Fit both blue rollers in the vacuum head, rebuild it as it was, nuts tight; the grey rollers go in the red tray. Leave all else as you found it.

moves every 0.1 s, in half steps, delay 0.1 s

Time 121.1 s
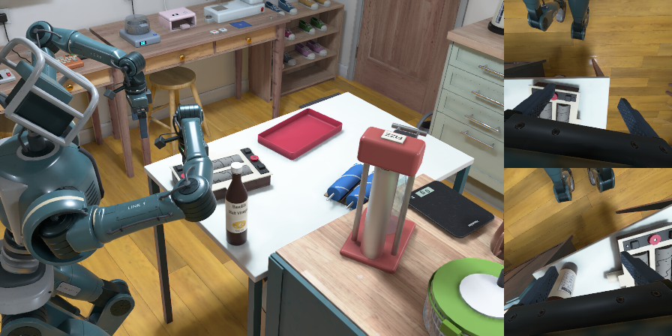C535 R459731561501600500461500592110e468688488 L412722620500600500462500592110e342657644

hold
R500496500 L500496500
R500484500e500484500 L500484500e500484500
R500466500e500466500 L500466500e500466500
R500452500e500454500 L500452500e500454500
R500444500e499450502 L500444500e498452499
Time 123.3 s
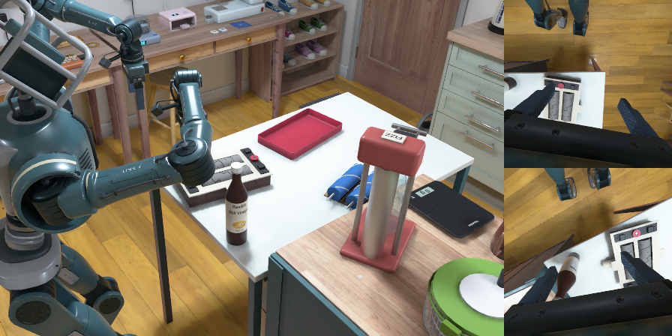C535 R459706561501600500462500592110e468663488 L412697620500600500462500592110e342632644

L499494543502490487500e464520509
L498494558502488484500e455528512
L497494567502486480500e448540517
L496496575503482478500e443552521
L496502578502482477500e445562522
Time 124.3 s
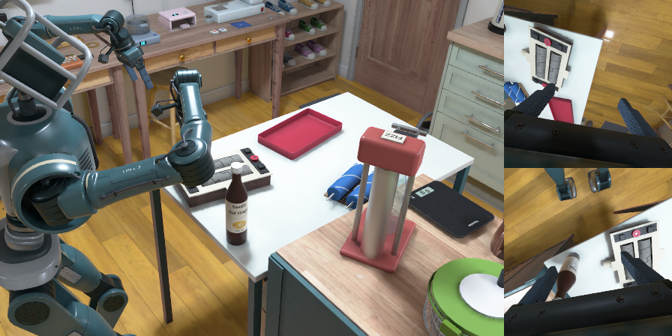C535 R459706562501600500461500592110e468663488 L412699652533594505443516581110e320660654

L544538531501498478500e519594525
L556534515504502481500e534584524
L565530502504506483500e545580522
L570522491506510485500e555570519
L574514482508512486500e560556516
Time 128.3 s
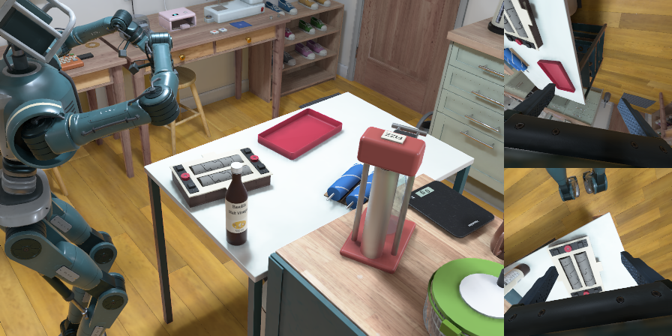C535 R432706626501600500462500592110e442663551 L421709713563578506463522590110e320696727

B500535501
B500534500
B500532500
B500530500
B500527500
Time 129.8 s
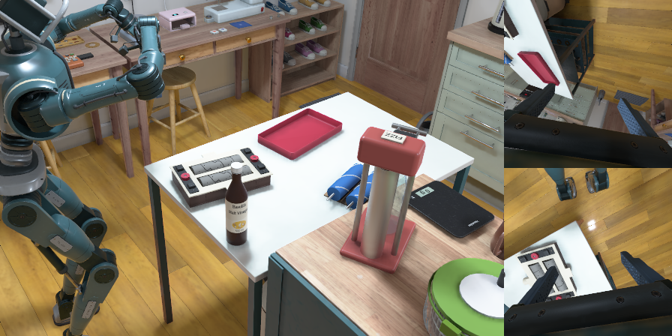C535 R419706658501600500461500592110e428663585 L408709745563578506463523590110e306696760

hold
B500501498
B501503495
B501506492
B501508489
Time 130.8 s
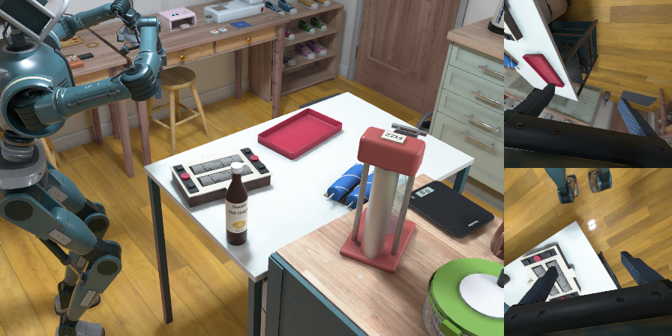C535 R420706657501600500468500595110e424663583 L415709745563578502470522593110e314696766

B504519469
B505521466
B505523463
B505525460
B506526457
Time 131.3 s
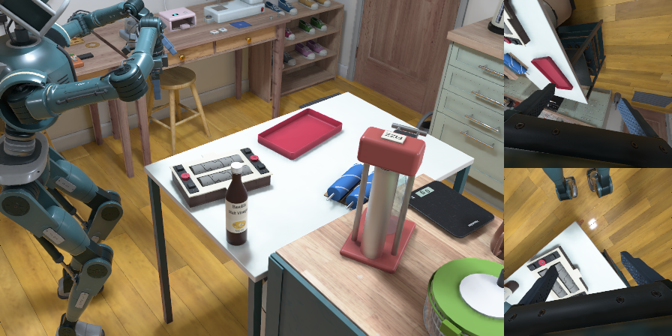C535 R421706656501600500480500598110e417663582 L428709743563578494481522596110e329696777

B506528455
B507529453
B507531450
B508532448
B508533446
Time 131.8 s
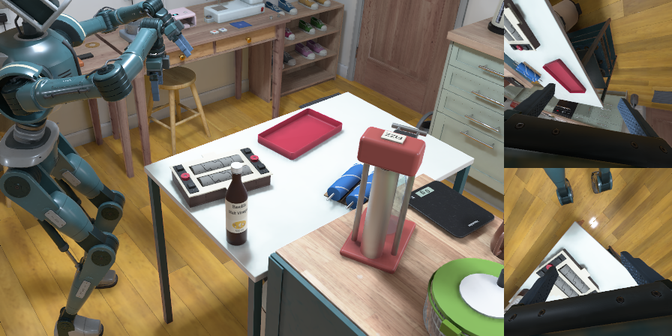C535 R423706654501600500497500600110e406663582 L444709738561578483498522597110e352696788

B508535444
B508536442
B509537440
B510537439
B510538437
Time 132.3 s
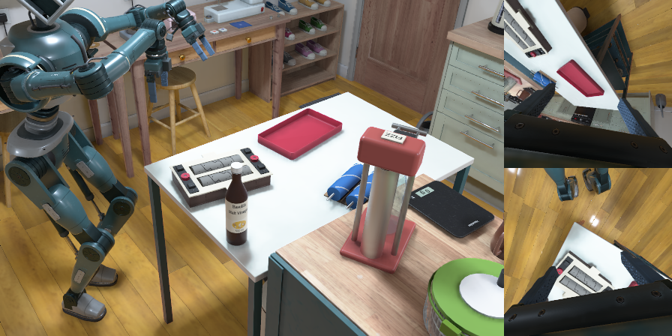C535 R425706651501600500519500598110e393663584 L463709729556578471519522596110e383696797

B510539436
B510540435
B510540435
B510540434
B510541432
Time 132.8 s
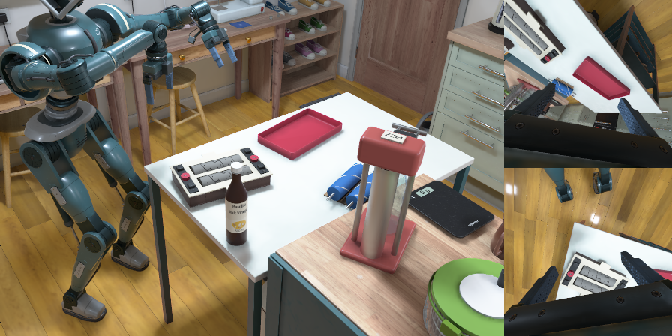C535 R426706647501600499541500591110e379663589 L482709714547578458541522588110e420696799

B510542432
B510542432
B510542432
B511541432
B511541433
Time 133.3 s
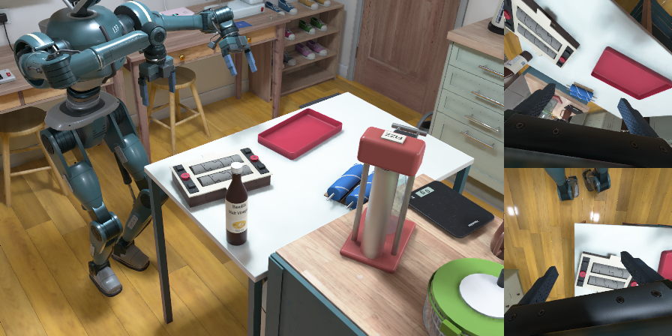C535 R425706642501600499563500578110e366663598 L496709693535578448562522575110e458696791

B510540434
B510540435
B510540435
B510539436
B509538438
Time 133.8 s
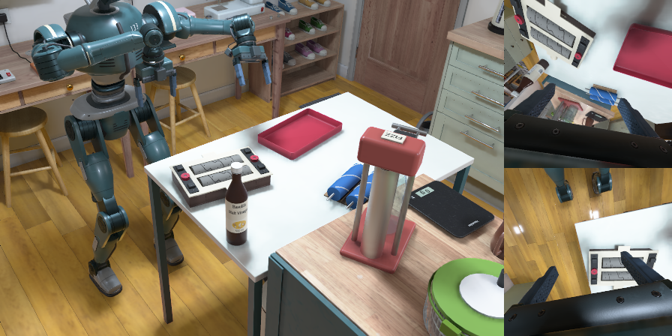C535 R425706638500600499580500561110e356663610 L506709670522578441578522558110e492696775

B509537439
B509537440
B508535443
B508534444
B508533445
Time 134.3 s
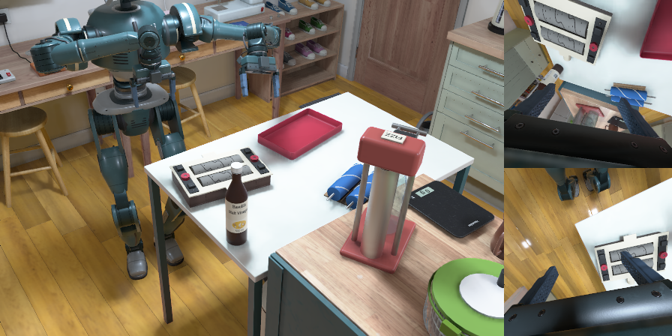C535 R423706635500600499591500542110e350663622 L509709649508578438589522540110e519696753

B508532447
B507531451
B507530453
B506528455
B506525458
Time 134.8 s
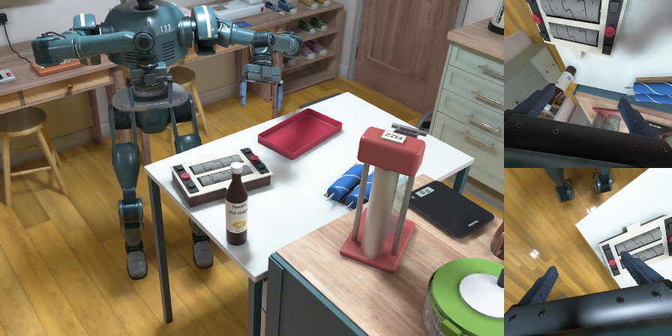C535 R421706632500600499597500524110e347663634 L508709630497578437595522523110e537696730

B505524461
B505523463
B504521467
B504519469
B504517472
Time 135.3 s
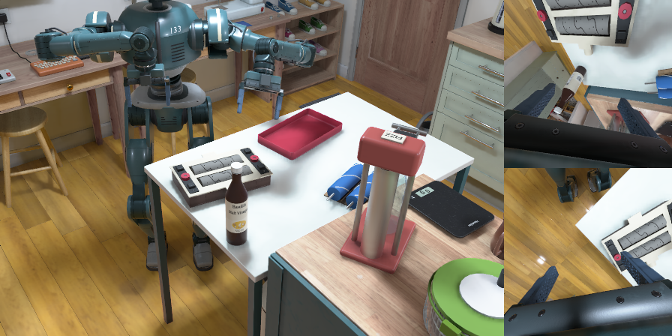C535 R419706631500600499599500511110e346663643 L505709617488578438597522510110e548696711

B503514476
B503513480
B502511482
B502509485
B501507489
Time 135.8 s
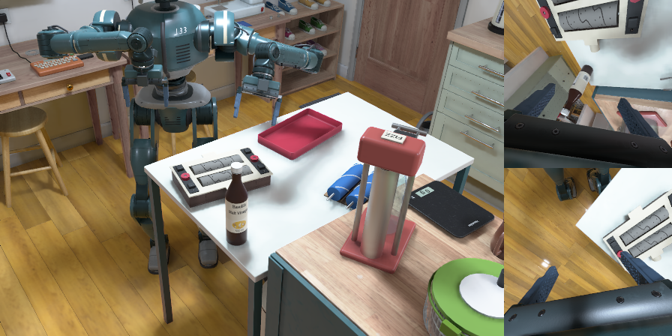C535 R418706630500600499600500502110e346663648 L502709609483578439597522502110e553696699

B501505493
B500503496
hold
hold
hold
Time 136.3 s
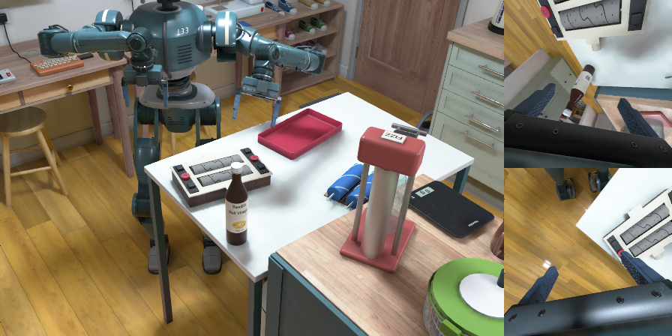C535 R417706630500600499600500501110e346663650 L502709607482578440597522500110e555696695

hold
R505504496500518500460 L501508506504502498460
R509510494500540500460 L501518516511504495460
R516518487500570500460 L501536530520506489460
R520524482500594500460 L502552543529510484460
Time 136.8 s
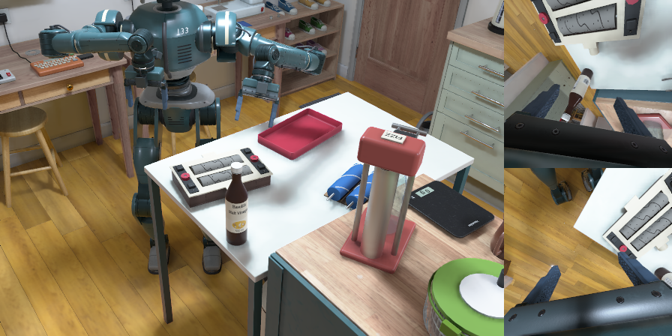C535 R419707629500600499598500481096e347663649 L502712609483581444598520499091e555696695

R524528480500608500460 L503570558541514480460
R525528481500610500461 L505580569549518479466
R527528480500612500500e527492497 L506586578552520478500
R525528478500612500500 L506586575550518481500
R525526478498612499500 L506586558539514486500
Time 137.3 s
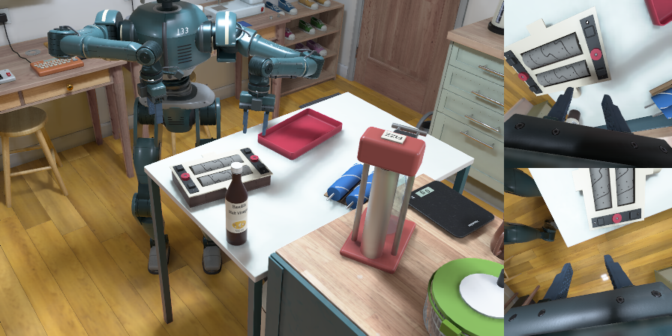C535 R425715624499600500539500408051e353663648 L503731626495598482599503489046e553698693

R527528480498614499500 L504586540529510491500
R525528481500614500500 L502568521516506494500
R524528480500612500500 L500546507
R525528478500612500500 L499522502
R527528480500614500500 L500508500
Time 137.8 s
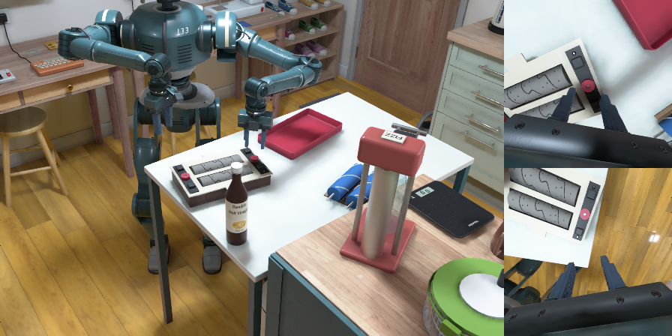C535 R432722618500600500441500419044e361663647 L504749634500600500598500483044e552703692

R527528480500614500500e536496501
R524528480500614500500e536498501
R524526480498612499500
R527528480500612500500
R527528480500612500500
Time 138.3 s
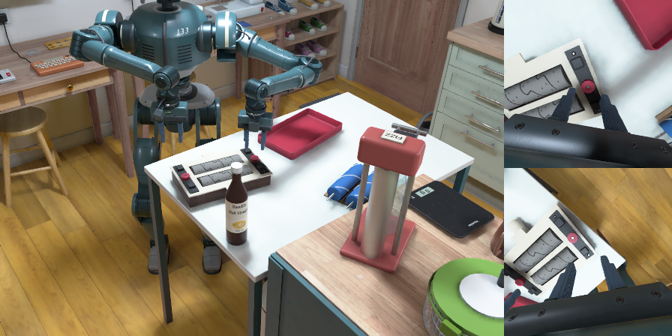C535 R439729613500600500400500509044e371664646 L504749634500600500598500483044e552703692

R527528480500614500500
R524528480500614500500
R524532480500612500500
R523548482500602500500
R520562485500584500500
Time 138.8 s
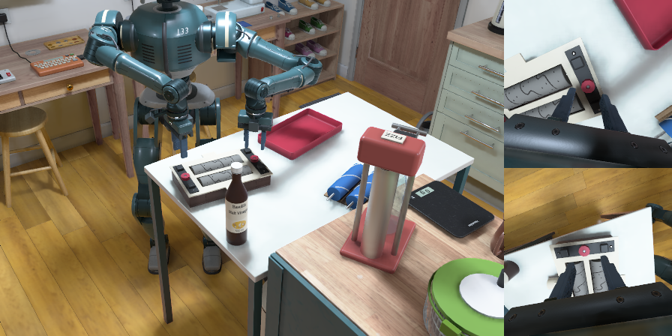C535 R445738608500600500455500589044e382667647 L504749634500600500598500483044e552703692

R511560491500554500500
R505546496500522500500
R500524500
hold
hold
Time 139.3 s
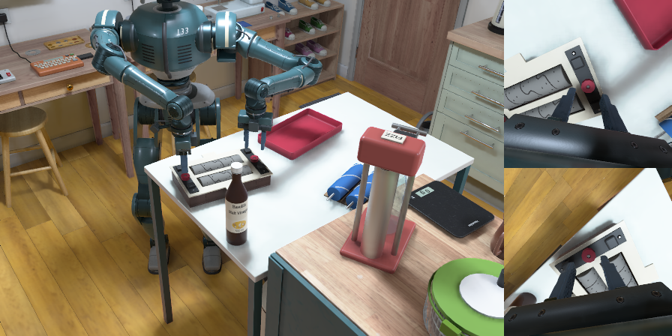C535 R448749606500600500486500599044e387675647 L504749634500600500598500483044e552703692

R500500500500500500500
R500502500 L500502500
R502512501500502500500 L500514500502500501500
R502524501 L500528500
R502534501 L501538498
R502536501 L501542498
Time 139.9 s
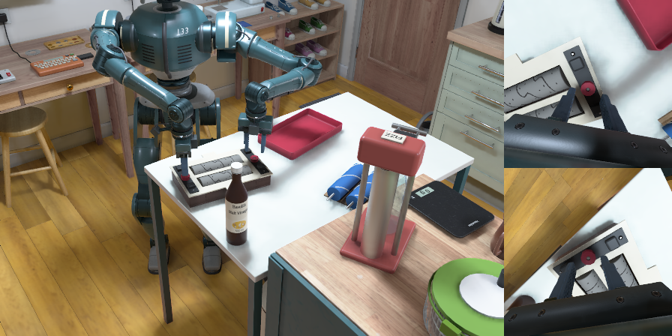C535 R448752606500600500487500599044e388676646 L504753634500600500598500483044e552704692

R502534501 L500540500501500498500
R500526500 L500532500
R498516499 L500516500
L500506500
R500500500
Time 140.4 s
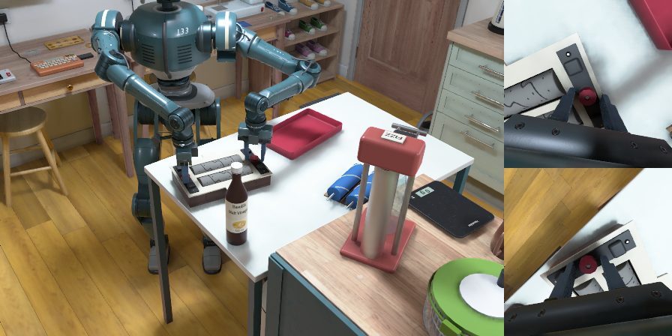C535 R448759606500600500487500599044e389681646 L504760634500600501598500483044e551706693

R500498500500500500460 L500500500500500500460
R500500500500500500460 L500500500500500500460
R500500500500500500460 L500500500500500500462
hold
hold
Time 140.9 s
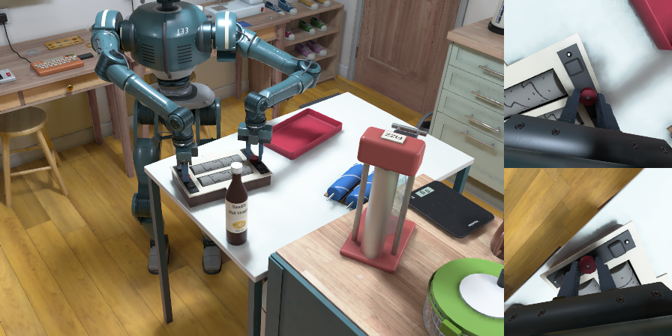C535 R448759606500600500487500599027e389681646 L504761634500600501598500483028e551706692

hold
hold
hold
R500500500498468499500 L500500500500468500500
R500500500498434499500 L500500500500434500500
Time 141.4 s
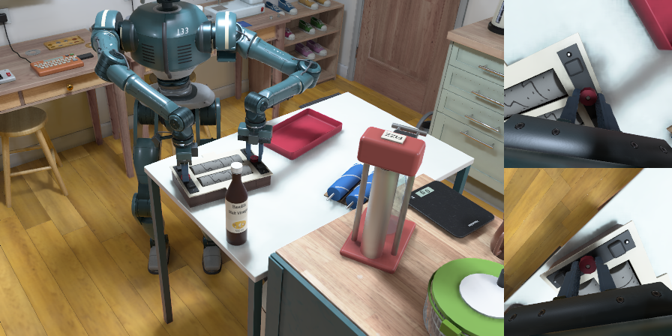C535 R448759606500600500485500599027e389681646 L504761634500600501599500485028e551706693

R500500500498404499500 L500500500500404500500
R500502500498386499500 L500500500501386498500
R500502500498380499500 L500500500501380498500
R500502500498378499500 L500500500501378498500
R500502500498376499500 L500500500503376500500
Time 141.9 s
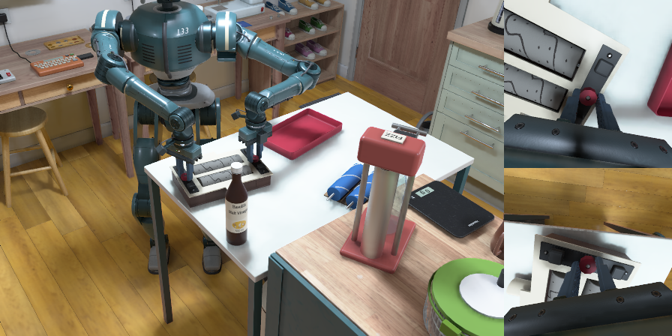C535 R448759606500600500411500546027e388683646 L504760634500600500571500571028e551708693

R500502500498378499500 L500500500503378500500
R500502500498378499500 L498500499503378500500
R500502500501376498500 L498500499503376500500
R500502500500376500500 L498500499503376500500
R500502500500378500500 L498500499503378500500
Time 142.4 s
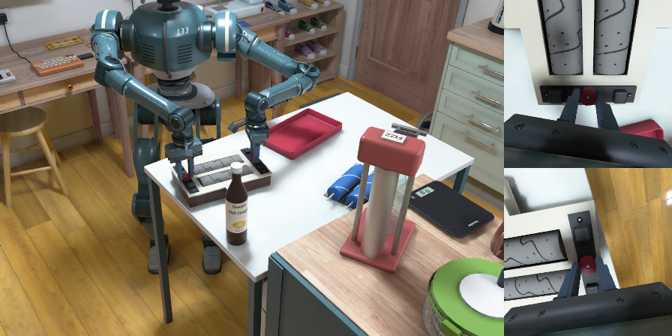C535 R448759606500600499419499441027e387685646 L504760634500600500468500595028e550710694

R500502500500376500500e497498500 L500500497504376501500
R500502500500378500500 L500500497503378502500
R500502500500378500500 L498500499503378502500
R500502500500378500500 L498500499503378502500
R500502500500378500500 L498500499503378502500
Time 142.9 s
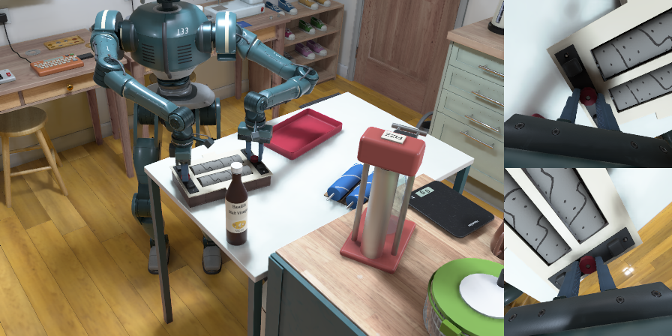C535 R448759606500600499517499401027e386686646 L504760634501600500401501513028e549713694

R500502500500376500500 L498500499502376501500
R500502500500376500500 L500500500500378503500
R500502500500376500500 L500500500500378503500
R500502500500376500500 L500500500500376503500e489524505
R500502500500380500500 L500500500500378503500e493514503
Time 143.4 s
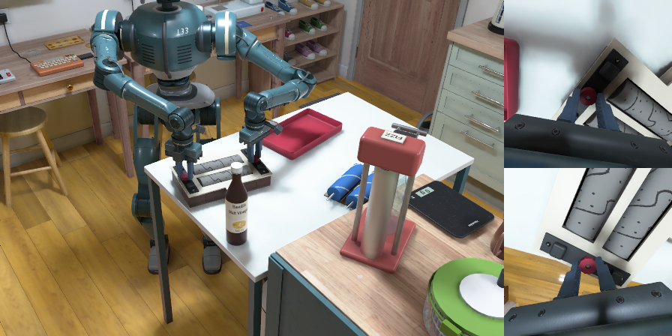C535 R448759606500600500596500472027e386688646 L504760634501600501444501417028e547717694

R500502500500394500500 L500500500500394500500e502498501
R500502500498416499500 L500500500500418500500
R500502500498452499500 L500500500500452500500
R500502500500482500500 L500500500500482500500
hold
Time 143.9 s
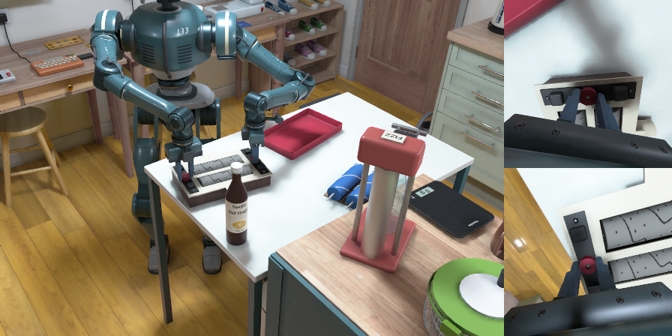C535 R448759606500600500591500542027e385689645 L504760634500600501514501401028e546719694

hold
R500502500500502500512 L500500500500500500511
hold
hold
hold
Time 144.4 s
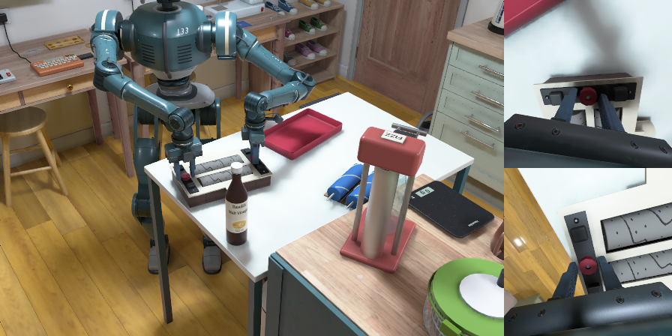C535 R448759606500600500590500543039e385689646 L504760634500600501514501401039e546719694

R500498500500506500500 L500500500500506500500
R500498500500532500500 L500500500500532500500
R500500500500562500500 L500500500499564502500
R500500500500592500500 L500500500499592502500
R500500500500612500500 L500500500500612500500
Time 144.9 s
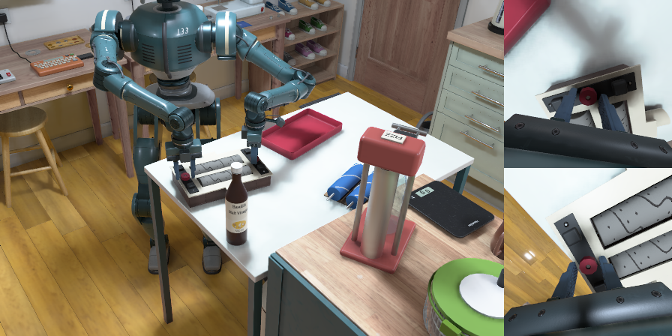C535 R448759606500600500599500514039e385689645 L504760634500600501483501401039e547718694

R502500501500622500500 L502500501500622500500
R500500500500624500500 L500500500499624502500
R500500500500624500500 L500500500499622502500
R500500500500622500500e502490501 L500500500500622500500
R500500500501622498500 L500500500500622500500
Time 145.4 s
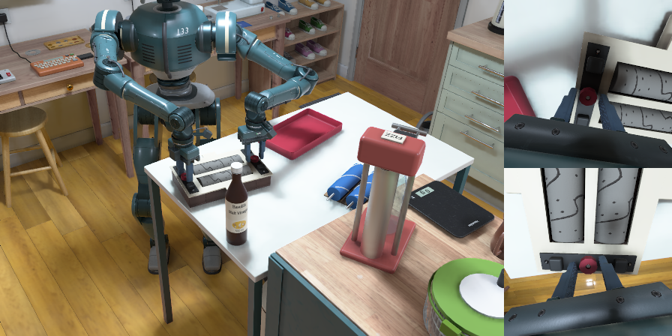C535 R448759606500600499557500418039e386688646 L504760634500600501404500470039e549713694

R501500498500622500500 L500500500499622502500
R500500500500622500500 L500500500499622502500
R500500500500622500500 L500500500499622502500
R498500499500622500500 L500500500499622502500
R500500500500624500500 L500500500499624502500
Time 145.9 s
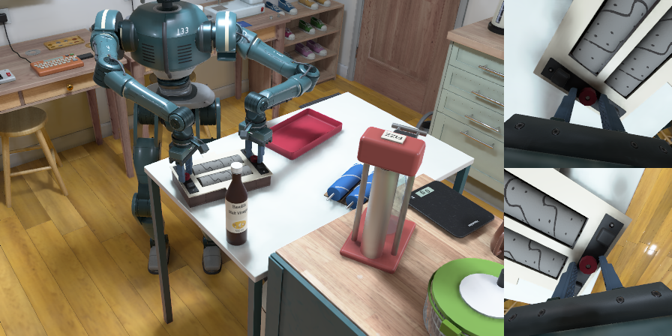C535 R448759606500600499451500413039e386686646 L504760634500600501431499573039e550710693

R502500501500622500500e503488500 L500500500500622500500
R500500500500622500500 L500500500500620500500
R500500500501622498500 L500500500499620502500
R500500500501622498500 L500500500499622502500
R500500500500622500500 L502500501499624502500
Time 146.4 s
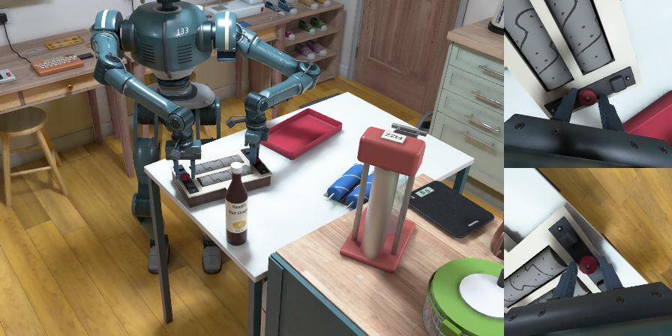C535 R448759606501600500400501505039e387684646 L504760634500600501534499594039e550708693

R500500500500622500500 L500500500499622502500
R500498500500622500500 L500500500499622502500
R500498500502620501500e509486504 L500500500498620499500
R501500498500606500500 L500500500498604499500
R500500500500582500461 L500500500500582500461
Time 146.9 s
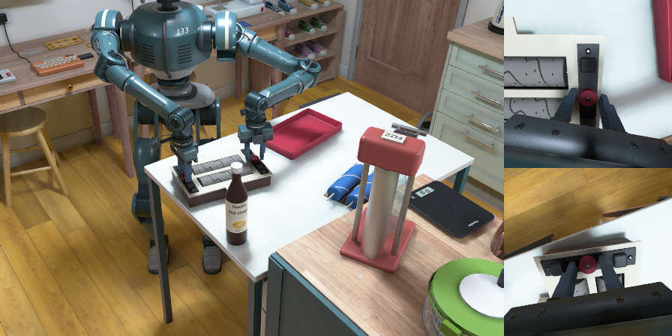C535 R448759606500600499459501591039e388681646 L504760634500600500599500512039e551706693

R500500500501548498500 L500500500500548500500
R500500500 L500500500500518500500
hold
R500500500500494500500 L500500500500494500500
R500500500500468500500 L500500500500468500500
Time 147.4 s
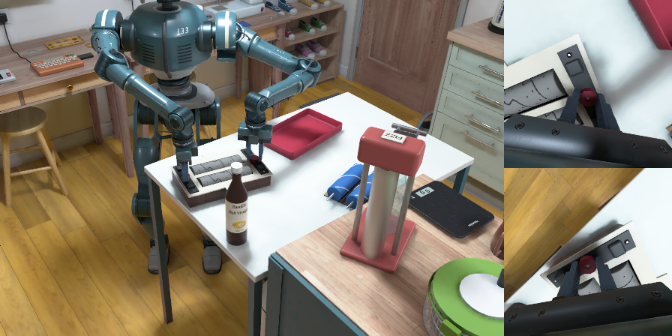C535 R448759606500600499487501599028e389680646 L504760634500600501599500483028e551705692

R500500500500436500500 L500500500502438501500
R500500500500408500500 L500500500502408501500
R500500500500388500500 L500500500502388501500
R500500500499380502500 L500500500502378501500
R500500500499378502500 L500500500502376501500
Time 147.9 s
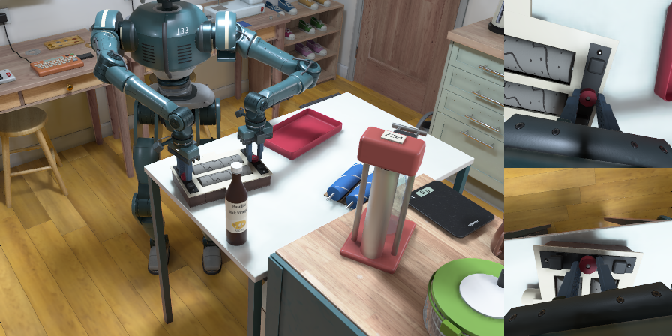C535 R448759606501600500424501565028e388682646 L504760634500600500585500553028e551706693

R500500500499376502500 L500500500503376500500
R500500500498376499500 L500500500503378500500
R500500500498376499500 L500500500503378500500
R500500500498378499500 L502500501503378500500
R500500500498378499500 L502500501503378500500
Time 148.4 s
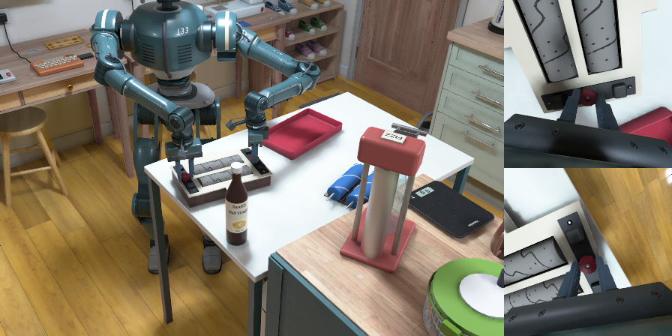C535 R448759606500600500408500460028e387685646 L504760634500600500490500599028e550708693

R500500500498376499500 L502500501503376500500
R500500500498376499500 L502500501502376501500
R500500500498378499500 L500500503502378501500
R500500500498378499500 L499500502503378502500
R500500500498376499500 L499500502503376502500
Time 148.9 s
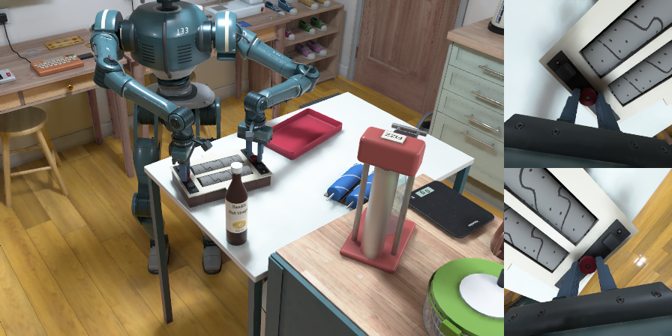C535 R448759606500600500495500400028e386686646 L504760634501600500406501535028e550711693

R500500500498378499500 L499500502502376501500
R500502500498378499500 L499500502502378501500
R500502500498378499500 L499500502502380501500
R500502500500376500500 L499500502500378503500
R500502500500378500500 L499500502500378503500
